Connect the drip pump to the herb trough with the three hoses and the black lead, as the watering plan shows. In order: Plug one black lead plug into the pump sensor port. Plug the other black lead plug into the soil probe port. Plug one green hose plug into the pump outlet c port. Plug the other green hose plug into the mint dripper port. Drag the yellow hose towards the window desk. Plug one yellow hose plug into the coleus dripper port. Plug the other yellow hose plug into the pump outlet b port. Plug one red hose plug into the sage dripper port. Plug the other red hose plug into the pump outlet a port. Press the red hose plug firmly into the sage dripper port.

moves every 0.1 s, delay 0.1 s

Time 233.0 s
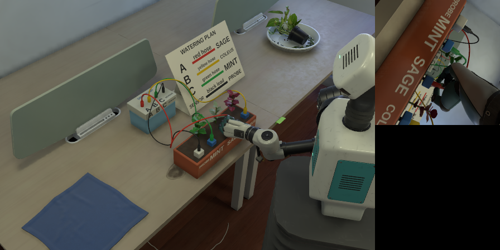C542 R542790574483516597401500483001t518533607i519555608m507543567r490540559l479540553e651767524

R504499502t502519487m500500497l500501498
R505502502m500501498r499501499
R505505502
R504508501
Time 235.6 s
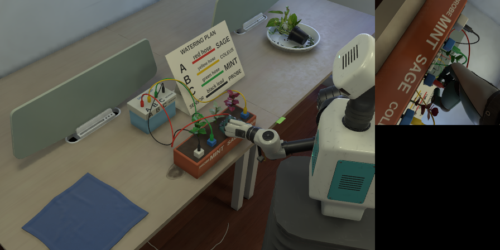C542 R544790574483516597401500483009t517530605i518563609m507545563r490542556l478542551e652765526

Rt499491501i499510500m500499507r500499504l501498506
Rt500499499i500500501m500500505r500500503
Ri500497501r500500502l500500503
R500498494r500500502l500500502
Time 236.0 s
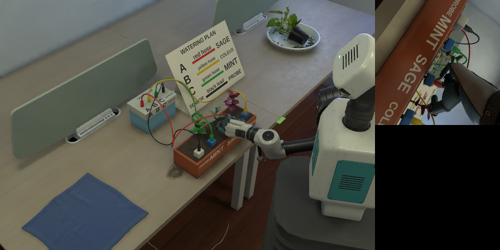C542 R544790574483516597401500483033t515514608i516581609m507543572r490540562l479539557e652765526

R501497486r500500502
R503496474r500500502
R505495464r500500502
R507488460
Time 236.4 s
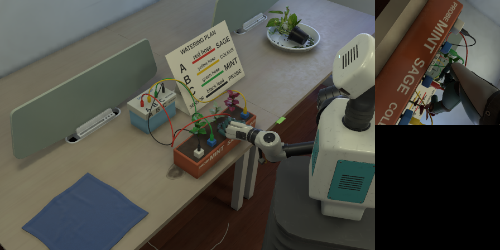C542 R544790570483516597401500483032t516514608i515579609m507544574r490540564l478539559e653767521

R508474464500499499500
R511467478501497497500
R515470496503495494500
R517477509504494493500
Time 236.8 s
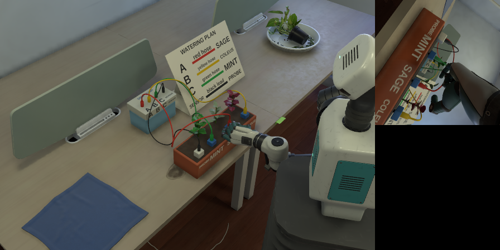C542 R548782556482516597402501482032t516514608i515579609m507544574r490540566l478539559e657769505

R514480513503494493500
R511482510501496494500
R509484505501498495500
R507489501501500496500
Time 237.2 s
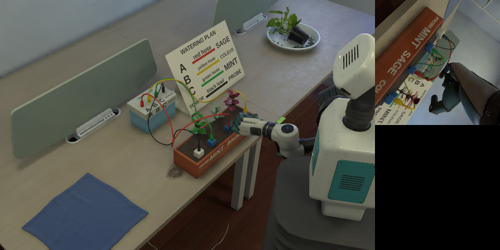C542 R554774561476515596404511474032t516514608i515579609m507544574r490540566l478539559e666754526

R503493499501500496500
R501496498500500497500
hold
hold
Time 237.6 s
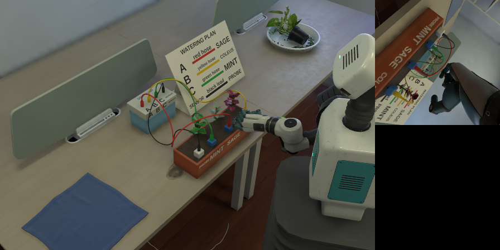C542 R556771561476516596405516473032t516514608i515579609m507544574r490540566l478539559e667747534

hold
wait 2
R497498499
hold
hold
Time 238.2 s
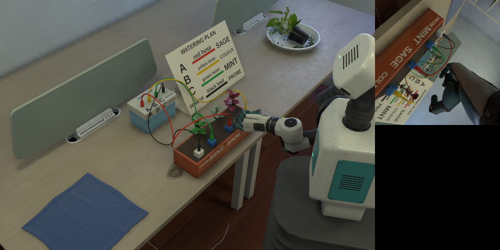C542 R556771561476516596405516473032t516514608i515579609m507544574r490540566l478539559e667748534

R498499498
hold
hold
B497502500
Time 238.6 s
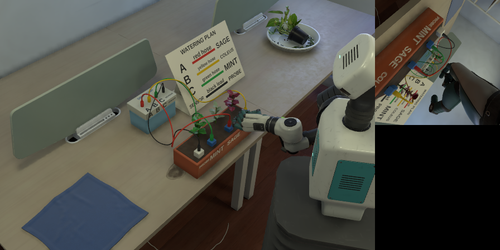C542 R556770561476516596405516474032t516514608i515579609m507544574r490540566l478539559e667748534

B488507500
B474515500
B462522500
B455526500
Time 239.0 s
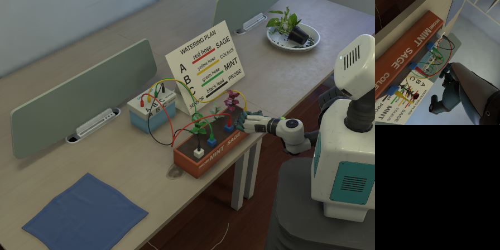C542 R559771558476516596405517473032t516514608i515579609m507544574r490540566l478539559e671748529

B451528500
B453527501
B460523501
B471517500
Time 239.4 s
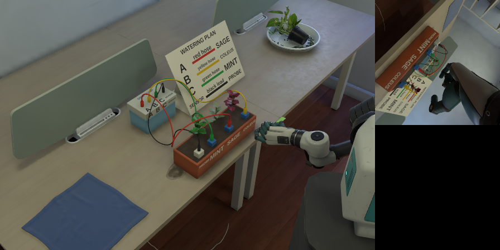C542 R577770541476515596405516473032t516514608i515579609m507544574r490540566l478539559e687748515

B484509500
R495501501
hold
hold
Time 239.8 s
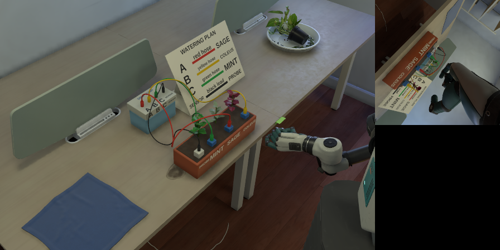C542 R583770536476515596405516473032t516514608i515579609m507544574r490540566l478539559e693748509

hold
hold
hold
hold
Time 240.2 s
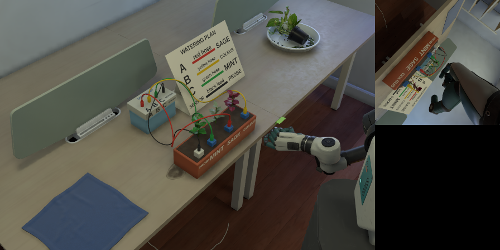C542 R583771536476516596405516473032t516514608i515579609m507544574r490540566l478539559e694748509

hold
hold
hold
hold
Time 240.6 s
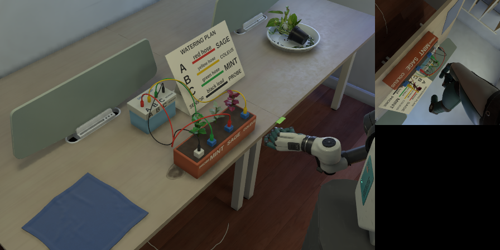C542 R583771536476516596405516473032t516514608i515579609m507544574r490540566l478539559e694748509

hold
R499499498
hold
hold
